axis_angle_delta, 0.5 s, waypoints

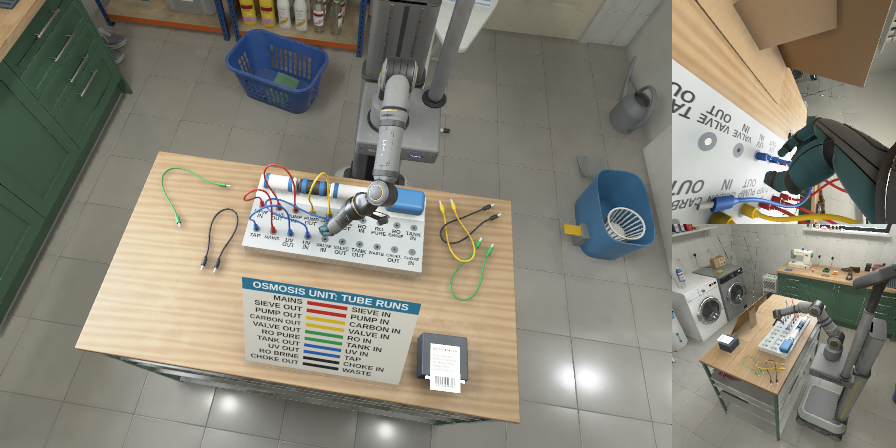R 550 -144 120, -32 -45 -83, 81 -59 0, 14, tips 13 21 105, 13 58 106, 6 37 62. Base. Camera 1078 -64 1191, -45 -5 -89, -14 99 2

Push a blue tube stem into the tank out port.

position: -5.6 4.5 -1.6; rotation: 0.16 -0.05 0.99 34.1; thumb: -0.1 0.0 0.0; index: 0.0 -0.1 0.0; middle: 0.0 -0.1 -0.1
